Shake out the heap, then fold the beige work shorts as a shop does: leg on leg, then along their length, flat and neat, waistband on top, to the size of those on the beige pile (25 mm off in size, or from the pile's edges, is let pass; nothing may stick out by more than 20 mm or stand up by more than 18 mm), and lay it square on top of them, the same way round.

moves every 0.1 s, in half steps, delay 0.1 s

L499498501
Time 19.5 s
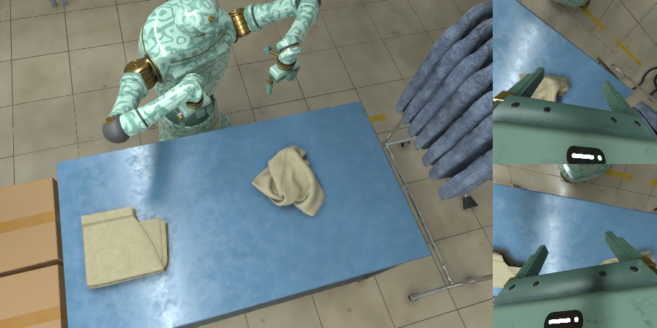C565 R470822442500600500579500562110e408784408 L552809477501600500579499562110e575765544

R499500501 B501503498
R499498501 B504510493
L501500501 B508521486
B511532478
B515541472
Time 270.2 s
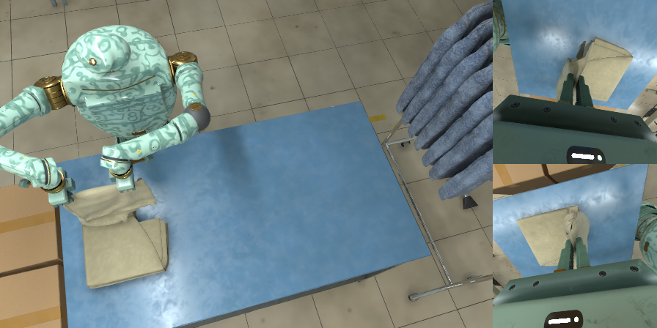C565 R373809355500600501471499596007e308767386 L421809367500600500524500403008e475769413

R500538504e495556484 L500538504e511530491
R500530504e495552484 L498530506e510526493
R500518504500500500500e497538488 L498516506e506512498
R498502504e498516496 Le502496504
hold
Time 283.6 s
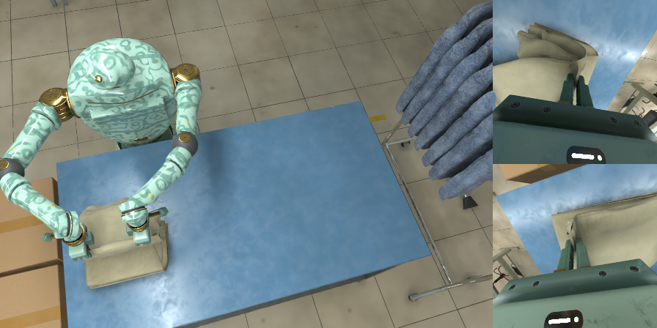C565 R384840316505598480472521594007e324795371 L432840328505598480524479405007e464798402

R505516480494500498500 L505516480494500498500
R504516478494500498500 L505518480494500498500
R506520477492500499500 L506522477492500499500
R506524477492500499500 L506524475492500499500
R506526477490500499500 L506526477492500499500
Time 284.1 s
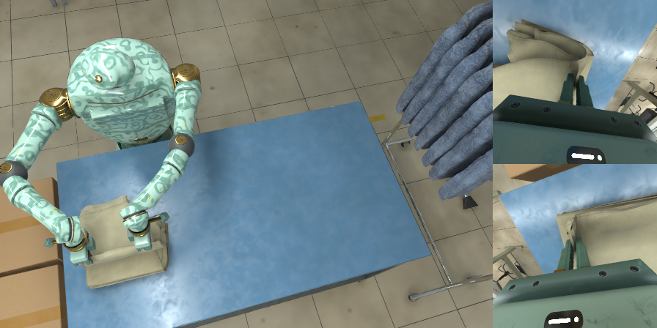C565 R385845311506597475472525593007e326798371 L434845323506597475523474406007e460801402

R506528477490500497500 L506528477490500497500
R507528479490500497500 L507528479490500497500
R505530482490500497500 L505530482490500499500
R505528486490500499500 L505530484490500499500
R503526490492498499500 L503526488492500499500
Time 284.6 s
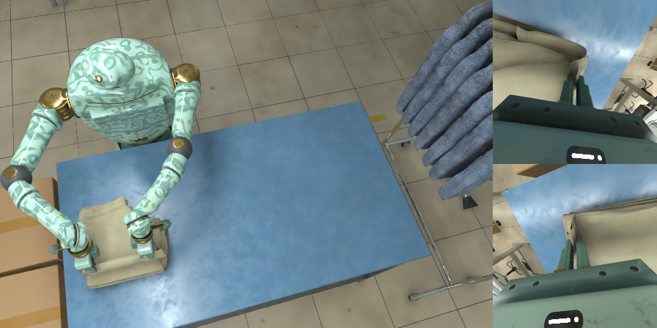C565 R387853305508594468473533590007e327804370 L435853317508594468522467408007e458805402

R503522492492498499500 L501522492494500498500
R502518494494500498500 L502518494494500498500
R500510496 L502510496
hold
R500502500
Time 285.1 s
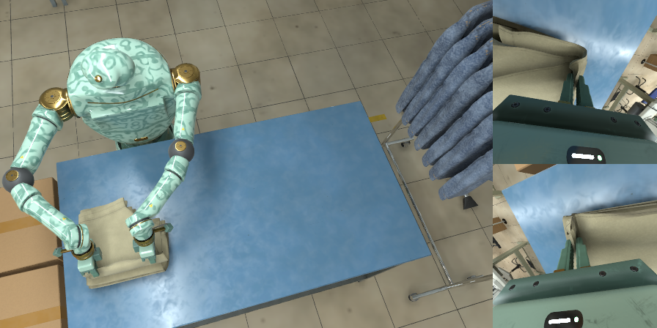C565 R388858303509593463473538588007e327808370 L436858315509593463522462410007e460809402

hold
hold
R500500500500500500509 L500500500500500500509
R500498496 L500500498
R501496492500500500513 L502498494500500500512
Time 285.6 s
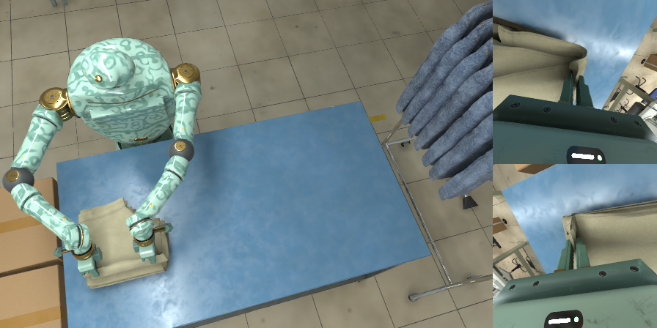C565 R388859303509593463473538589015e327808370 L436858315509593463522462410016e459809402

R503494490 L503494490
R505492488498500500510 L503492486498500500510
R505492486496500498500 L503494486496500498500
R505494486494500498504 L503494486496500498504
R505496486494500498500 L503494486494500498500
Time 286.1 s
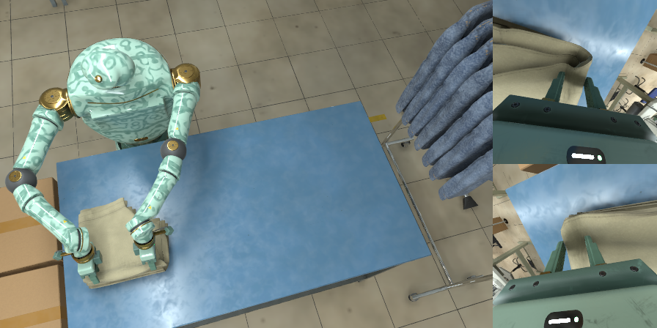C565 R389857299509592462473539588038e330807369 L437858311509592462522461410038e452808402

R503496488494500498500 L503496488494500498500
R503500490494500498500 L505500490494500498500
R503502492494500498500 L503502492494500498500e484504503
L500502496e486504501
hold
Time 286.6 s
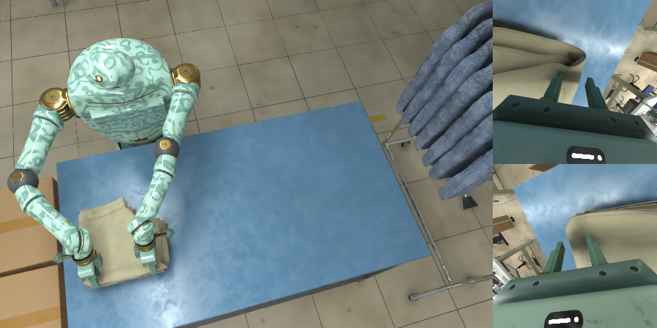C565 R390858296510590458474544586042e330808369 L438857308510590458521457412042e446808403

hold
hold
hold
R499488508 L496486506e556496492
R495478516 L495474514e587492490
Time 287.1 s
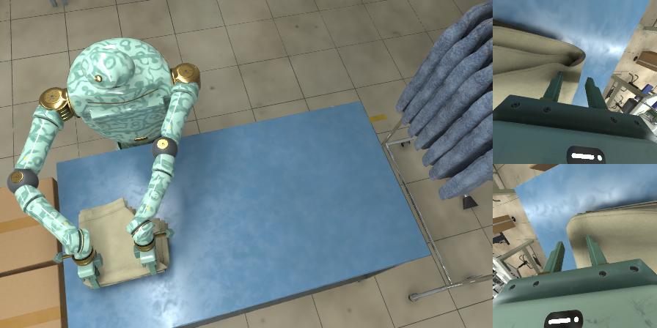C565 R390857296511590457474544586041e330809369 L437857308510590457521456413042e445808403

R494472523 L498466524
R492472531500498500503 L492466533498500500503
R491474537498496494500 L485470537494500500500
R489476541495492488500 L481476541492502501500
R485478549493490484500e429500523 L473478546490502499500
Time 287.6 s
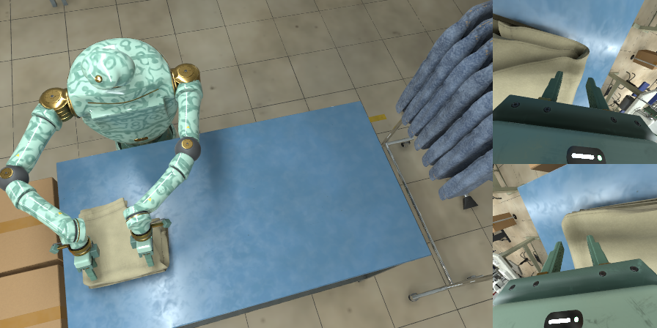C565 R388851303514589456473546585044e323806371 L435850315510588454521453414045e466805402

R484480555491488483500e424502529 L464478551488502499500
R480482562491488483500 L456482555486502501500
R476484564491486481500 L450484558486502501500
R477486566491486481500 L448488560486502499500
R475490568491486481500 L448490560486504499500
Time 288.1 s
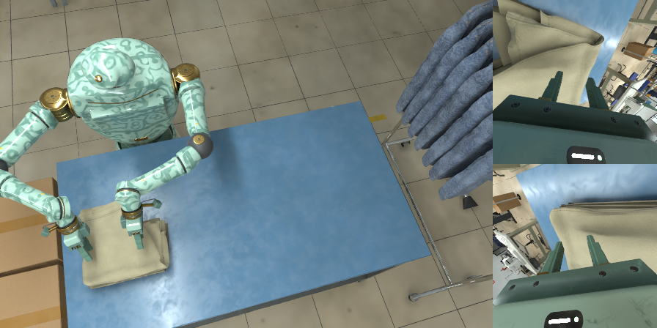C565 R383846318532581451473558577044e303807379 L424846329509582444519443420045e477801404

R477494568491486481500 L450494560486504501500
R477498570491486481503 L448498562486502501503
R475502570493488480500 L448502562486502499500
R475502570493488482500 L446502562486504499500
R477504570491486483500 L448504560486504501500
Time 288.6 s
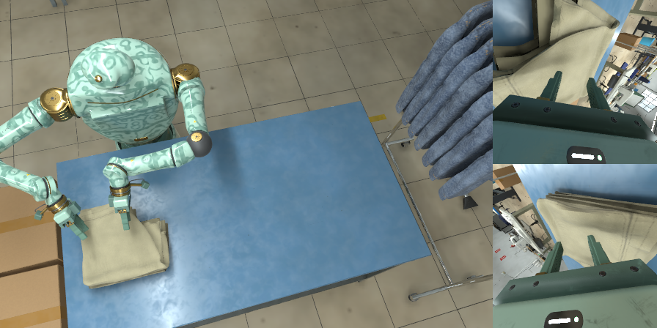C565 R376845336551569449475569568047e284812395 L411845345508573433517432428048e476798404

R479506568491488483500 L454508559488502501500
R480508564493488482500 L462508557488502499500
R484510559493488484500 L470510556488502499500
R488514553493490486500 L478514554490502501500
R489520547495494490500 L482520551494502500500
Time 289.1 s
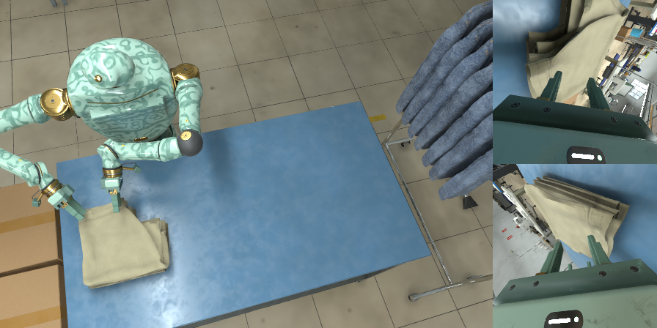C565 R370848353565556449479578560047e272810414 L400848360506565424515424437048e468795403

R491526543498496494500 L485526545496500498500
R491532537498496496503 L487532541496500498503
R492534533498496496500 L489532537496500500500
R494530528500496494500 L490528531496500500500
R495520520500498496500 L494520523
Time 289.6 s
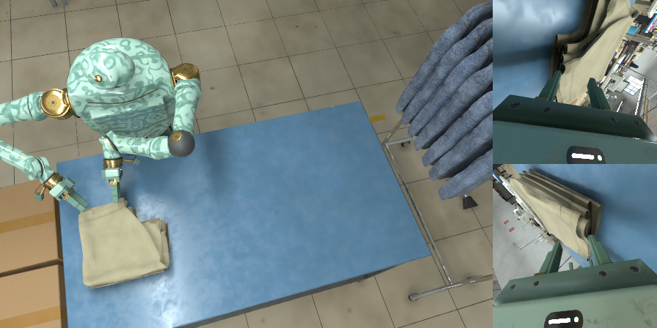C565 R368855362570551450481580556050e268808424 L397855371505561421515421440051e461796403

R499510510 L499510510
hold
hold
L500500500500500500503
R500500500 L498508498
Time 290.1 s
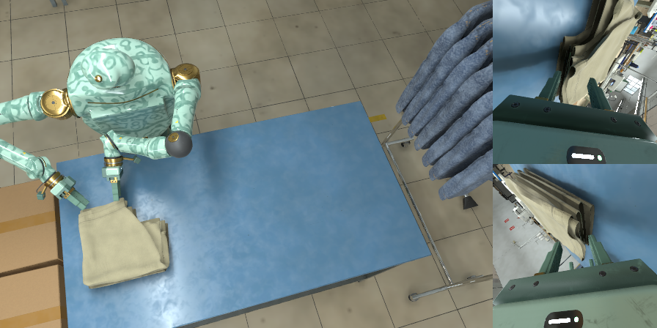C565 R368857364571550451482581556050e268808425 L396857373505561421515421441051e459797402

R500502498 L497518492500500500505
R502506498 L501524488
R502506498500500500503 L505522486
R502506496 L507516481
R502506496 L508508475
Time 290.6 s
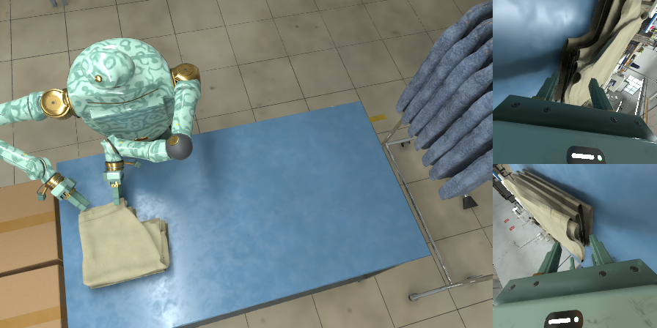C565 R368859363571550451482581556053e268808424 L396862370505561421515421441056e459800402

R502508496 L508504473
R500506498 L508500475
R500504498 L507496479
R500504498500500500503 L505492486500500500497
L503486490
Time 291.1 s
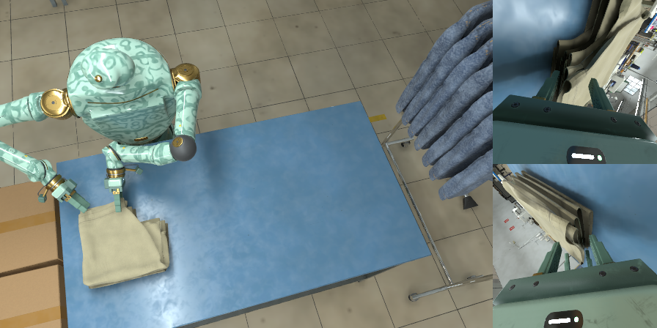C565 R368860362571550451482581556053e268809423 L398863364505561421515421440056e462802402

L501482492
L501480492
L503480490500500500497
L505486488
L505490488
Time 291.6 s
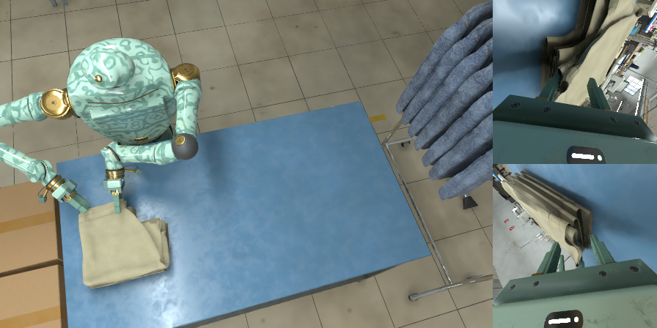C565 R368861362571550451482581556056e269809423 L399859361505561421515421440050e464800402

L505494488
L503496490
hold
L500500498498500500497
hold
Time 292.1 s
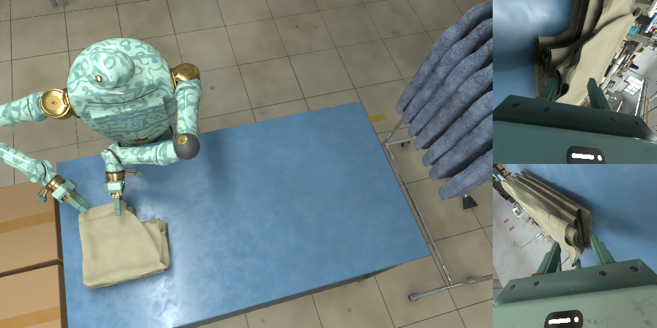C565 R368861362571550451482581556056e269809423 L400858359505561421515421440050e465800402

hold
hold
hold
L500502504500500500488
L499508508500500500477
L497510510
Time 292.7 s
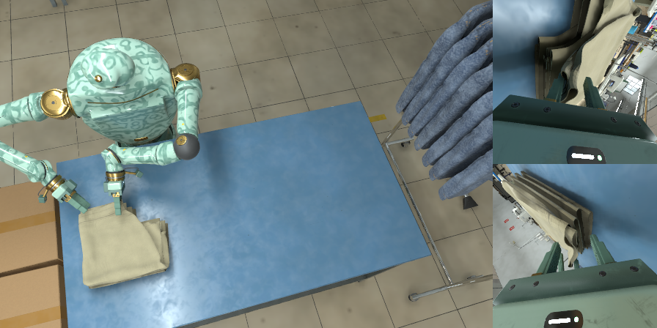C565 R368861362571550451482581556056e269809423 L400858359505561421515421441025e465800402

L497510510500500500489
L499510508
L499510508500500500493
L499508508500500500493
L498506506
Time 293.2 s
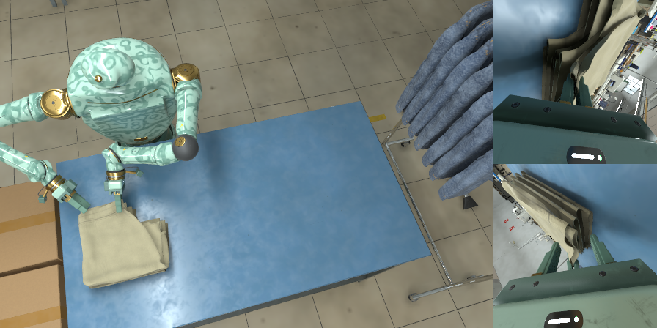C565 R368861362571550451482581556056e269809423 L399861361505561421515421441006e464802402

L500504504
hold
L500496504
L499492508
L497490510
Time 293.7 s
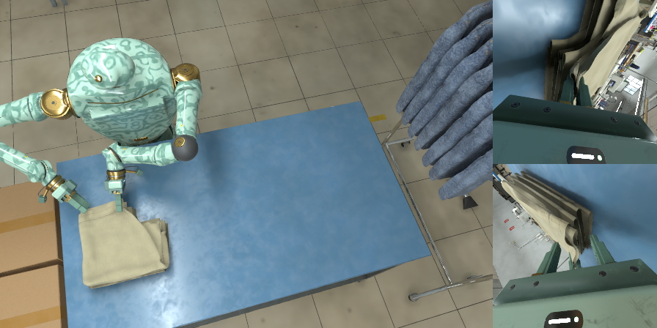C565 R368861362571550451482581556056e269809423 L399862362505561421515421441006e463802402

L497490512
L497490512
L497492510
L498494506
hold
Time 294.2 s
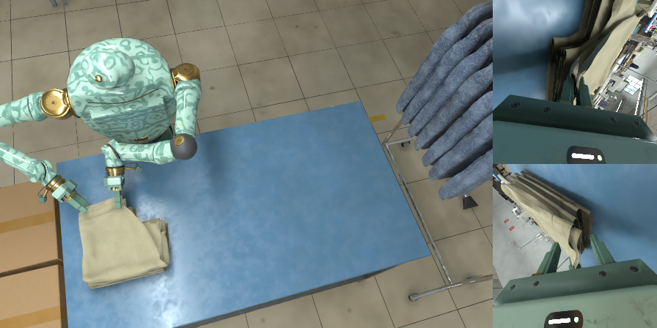C565 R368861362571550451482581556056e269809423 L398860364505561421515421441006e463800402

hold
hold
R504504500
R506510496
R507510487
R507508481
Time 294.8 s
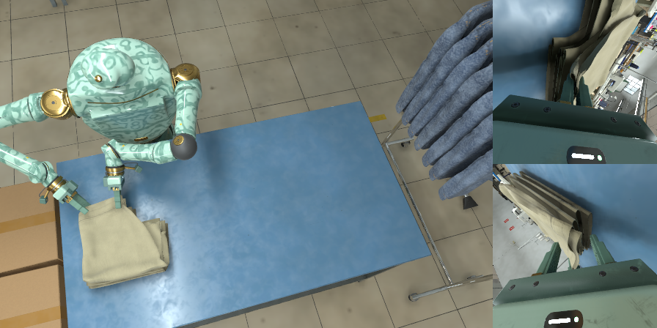C565 R369862361571550451482581556056e269810421 L398859365505561421515421441006e463800402

R507506479
R506502477
R505496484
R501490490500500500497
R500484496
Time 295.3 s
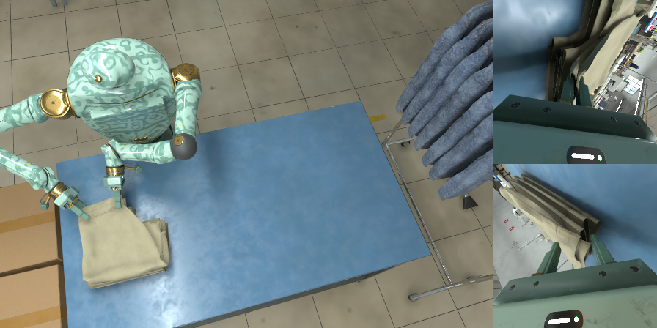C565 R370863356571550451482581556055e271812417 L398859364505561421515421441006e463800402

R502478496
R502476496
R504476494498500500494
R504480494
R505482492498500500495
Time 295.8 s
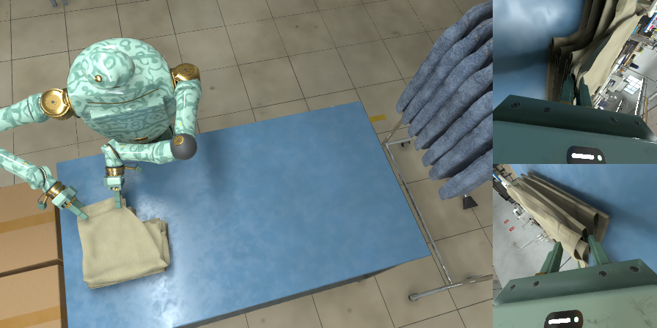C565 R371858355571551451482580557048e271811417 L398859364505561421515421441006e463800402

R503486492
R504492494
hold
R502496498
hold
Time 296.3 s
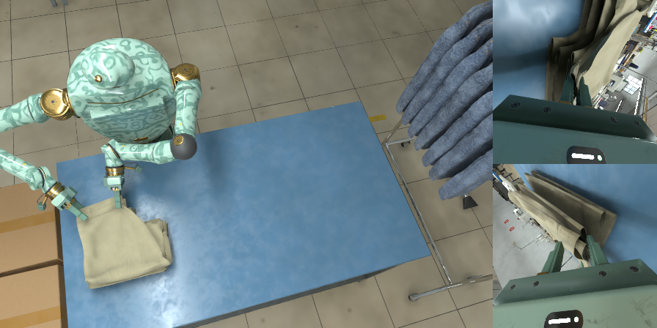C565 R371856353571551451482580556044e271812416 L398859364505560420515421441006e463800402

hold
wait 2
R500498504500500498503
R501502508500500498505
R499504510
R497508510500500500503
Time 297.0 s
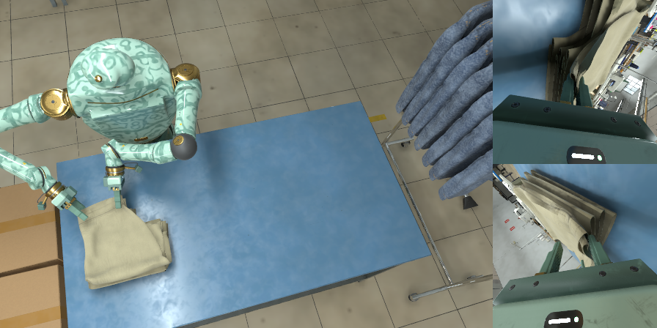C565 R371857354571550451482581556049e271811416 L398859365505561421515421441006e463800402

R497510510
R499512508
R499514508
R498514506500500500504
R498514506
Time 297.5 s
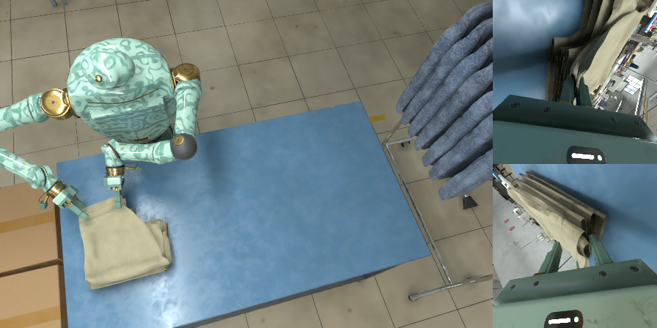C565 R370860356571550451482581556056e270812417 L398859365505561421515421440006e463800402

R498514504
R500514504
R500510504
R499506508
R497502510
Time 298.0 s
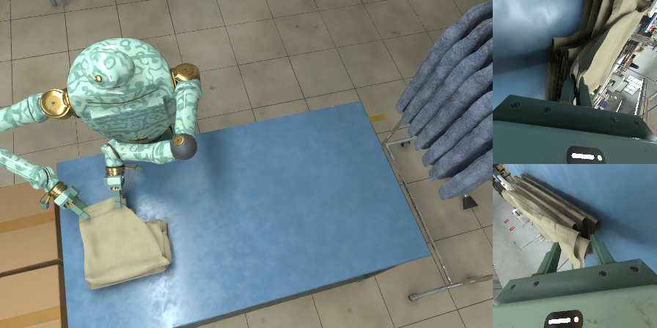C565 R370863357571550451482581556056e271812417 L398859365505561421515421441006e463800402

R497498514
R497496514
hold
R498498504
hold
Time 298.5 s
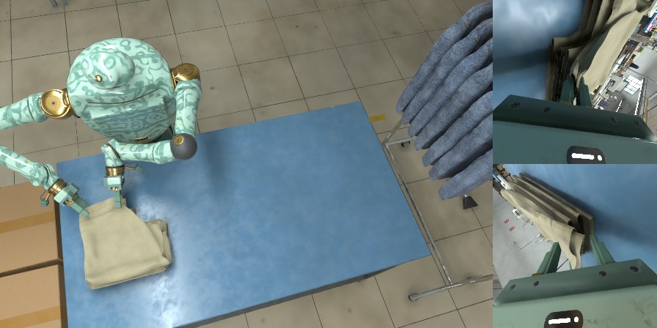C565 R369863359571550451482581556056e270811419 L398859365505561421515421441006e463800402

hold
R503498492
R505498484
R507498481
R505498484
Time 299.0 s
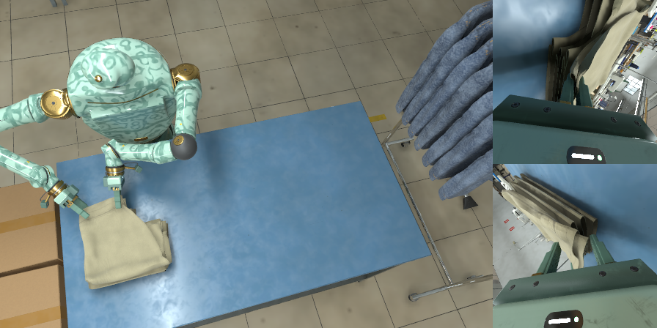C565 R370863357571550451482581556056e270812418 L398859365505561421515421441006e463800402

R503492488
R503486490500500500497
R502482494
R502480496498500500497
R500478498
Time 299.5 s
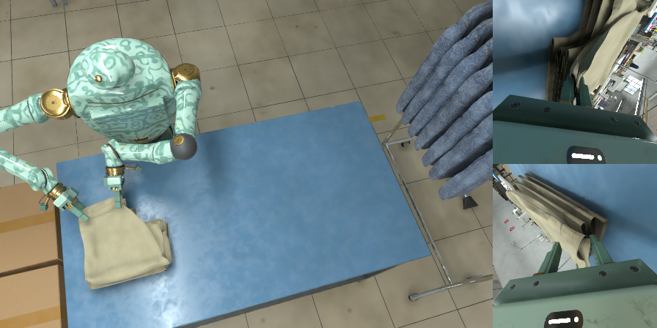C565 R371860354571550451482581556051e271812416 L398859365505561421515421441006e463800402

R500480498500500500496
R502482498
R502486498500500500497
R502490498
R500494498
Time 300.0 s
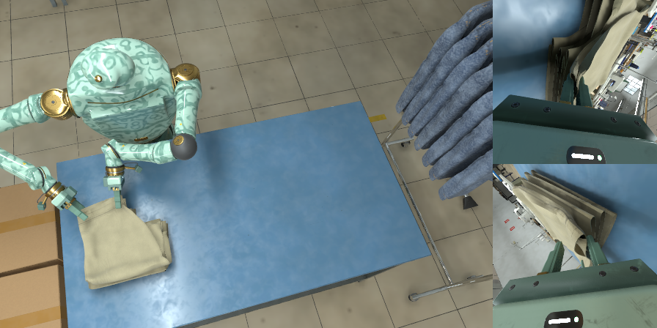C565 R371856353571550451482581556044e271812416 L398859365505561421515421441006e463800402

R500496498
hold
hold
hold
R504502500500500500496
R506504500500500500490
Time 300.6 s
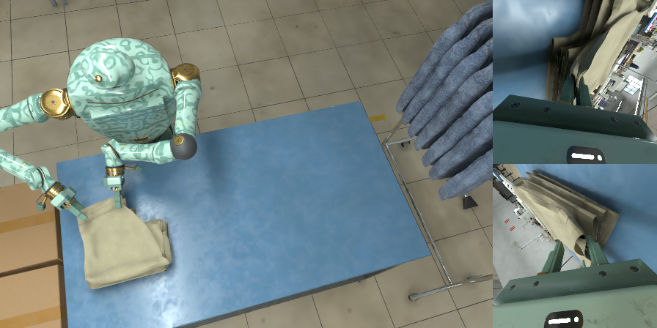C565 R371855353571550451482581556044e271811416 L398859365505561421515421441006e463800402

R508508499
R508508499500500500489
R504508504
R498510506500500500490
R497510508
